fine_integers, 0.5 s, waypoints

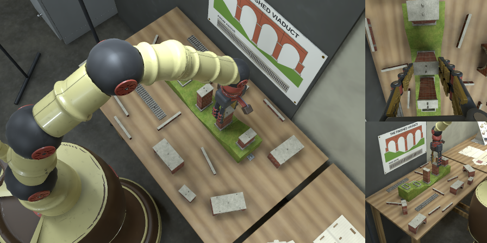R 639 -112 148, 0 2 -100, -100 1 0, 57. Base. Camera 223 -429 1298, 22 31 -93, 78 -63 -3
63879,-11246,14840,-21979,22230,136,5660,0,0,0

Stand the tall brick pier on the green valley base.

63879,-11246,14440,-21809,22284,241,6777,14,27,11
